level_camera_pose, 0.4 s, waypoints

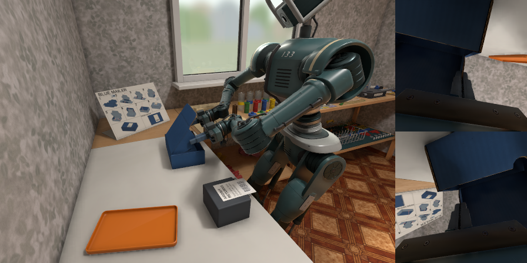R -74 376 966, -95 27 -18, 18 -4 -98, 2. L -34 373 766, -93 28 -23, 25 1 -97, 2. Base. Camera 495, -1 40 92, 100 3 0
R481594491405527482518496402002 L492593442407528477525501403002 B500500500

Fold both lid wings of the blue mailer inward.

R482595492405526482518498402000 L492595442406526477525502403000
